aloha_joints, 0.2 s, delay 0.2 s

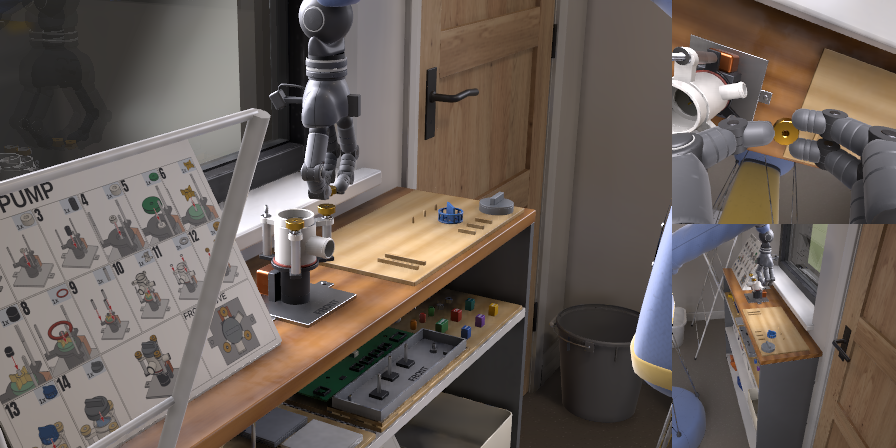R joints 122 10 -110 107 -69 27 -101, 659 100 997, -1 -1 -100, 29 -96 1, 14, tips 0 -21 159, 15 16 160, -15 16 160. Torso joints 580. Camera -175 1274 1427, 54 -78 -32, -82 -57 0
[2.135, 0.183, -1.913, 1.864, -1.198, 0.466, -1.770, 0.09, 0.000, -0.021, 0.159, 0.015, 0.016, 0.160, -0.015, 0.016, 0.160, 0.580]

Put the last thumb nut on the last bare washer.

[2.146, 0.054, -1.896, 1.703, -1.209, 0.526, -1.840, 0.00, 0.000, -0.017, 0.157, 0.015, 0.012, 0.158, -0.015, 0.013, 0.159, 0.580]
